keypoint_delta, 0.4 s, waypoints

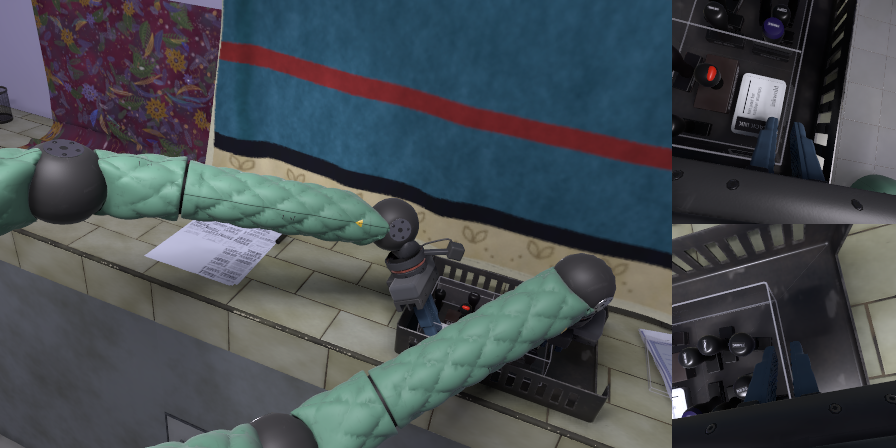R 439 638 742, 18 90 40, 92 0 -40, 16. L 229 638 756, 45 87 -20, -40 0 -92, 16. Camera 685, 4 50 86, 100 -9 0

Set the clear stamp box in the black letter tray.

R498416481 L474416500
